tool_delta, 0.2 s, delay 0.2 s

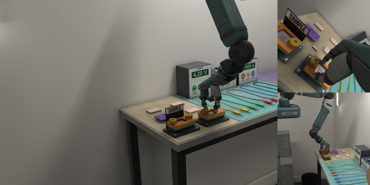R 225 377 1002, -1 100 0, -54 0 84, 15, tips 16 26 124, 15 69 125, 6 43 74. Camera 430, -2 29 96, 100 8 0

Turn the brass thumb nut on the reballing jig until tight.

R536522500501500488501t499499500i500499500m500500500
